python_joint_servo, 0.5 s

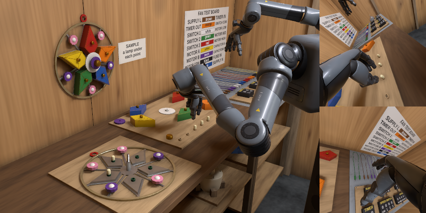R joints 97 38 -68 80 -112 83 -117, 605 53 283, 0 0 -100, 100 0 0, 96, tips 17 -13 122, 29 106 123, 6 107 125, -18 107 121. L joints -38 34 39 141 85 -81 -39, 320 388 89, 8 -7 -99, -75 65 -11, 24, tips 16 -27 124, 25 -67 125, 6 -67 125, -13 -40 67. Torso joints 614. Base. Camera -774 894 586, 89 -28 -36, -30 -95 0
right.servo_j([1.696, 0.669, -1.192, 1.396, -1.949, 1.440, -2.050])
right.gripper.move(0.096)
right.move_thumb(0.017, -0.013, 0.122)
right.move_index(0.029, 0.106, 0.123)
right.move_middle(0.006, 0.107, 0.125)
right.move_ring(-0.018, 0.107, 0.121)
left.servo_j([-0.663, 0.602, 0.687, 2.452, 1.478, -1.405, -0.688])
left.gripper.move(0.024)
left.move_thumb(0.016, -0.027, 0.124)
left.move_index(0.025, -0.067, 0.125)
left.move_middle(0.006, -0.067, 0.125)
left.move_ring(-0.013, -0.040, 0.067)
torso.move(0.614)
base.move(0.000, 0.000, 0.000)

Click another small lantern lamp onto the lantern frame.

left.servo_j([-0.663, 0.595, 0.646, 2.442, 1.456, -1.386, -0.715])
left.move_thumb(0.016, -0.026, 0.124)
